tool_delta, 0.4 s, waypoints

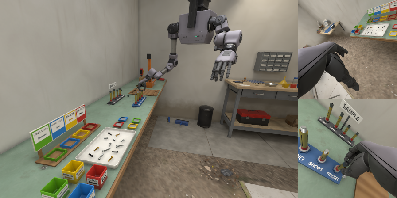R -64 378 1470, 0 100 0, -98 0 19, 24, tips 15 27 125, 22 67 126, 5 66 125, -11 40 66, -27 38 59. L 365 110 738, 0 100 0, 66 0 75, 96, tips 15 12 123, 26 -105 124, 5 -106 125, -16 -106 122, -40 -102 103. Base. Camera 464, 1 31 95, 100 -2 0

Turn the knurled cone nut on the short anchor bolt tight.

R499501500500500500497t500502500i500497500m500498500r500500500l500500499 L500500500 B500500500
